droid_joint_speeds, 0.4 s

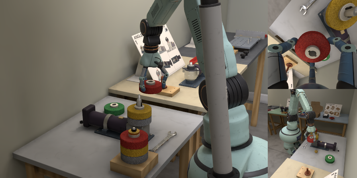R joints 33 12 113 6 47 -59, 349 -231 198, 1 -1 -100, 92 38 1, 92, tips 0 -53 147, 47 27 147, -48 27 147. Torso joints 267. Base. Camera -313 1078 747, 46 -81 -36, -87 -49 -2

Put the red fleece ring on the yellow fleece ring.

[-0.35, -0.42, 0.17, -0.07, 0.22, 0.66, 0.45, 0.000, 0.000, 0.000, 0.000, 0.000, 0.000, 0.000, 0.000, 0.000, 0.000, 0.000, 0.000, 0.000]
